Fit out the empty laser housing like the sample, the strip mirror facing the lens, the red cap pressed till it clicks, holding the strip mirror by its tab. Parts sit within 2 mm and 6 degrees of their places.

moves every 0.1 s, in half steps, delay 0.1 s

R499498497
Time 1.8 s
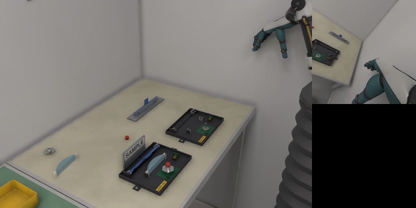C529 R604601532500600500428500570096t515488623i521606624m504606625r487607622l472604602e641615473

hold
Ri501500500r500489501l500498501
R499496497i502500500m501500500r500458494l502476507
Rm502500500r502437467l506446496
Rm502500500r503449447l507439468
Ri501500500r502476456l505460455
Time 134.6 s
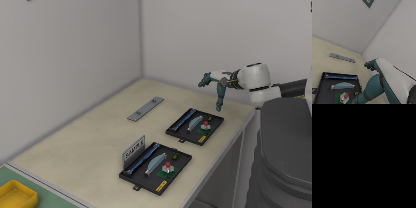C529 R546631501474592531458461582096t515488623i521606624m504606625r488607622l472604603e649590464

hold
hold
hold
hold
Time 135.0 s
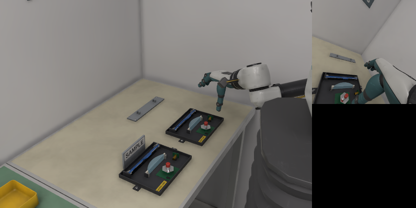C529 R546631501474592531458461582096t515488623i521606624m504606625r488607622l472604603e649590464

done
